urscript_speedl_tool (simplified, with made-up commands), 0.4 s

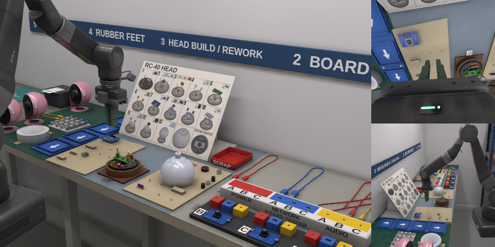R -243 486 1413, 0 100 -1, 76 0 -64, 15. Base. Camera 596, 0 33 95, 100 -1 0

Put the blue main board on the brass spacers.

speedl(in_tool([0.119, -0.167, 0.133, 0.00, 0.01, -0.16]), a=5)
rq_move(83)
set_base([0.000, 0.000, 0.000])
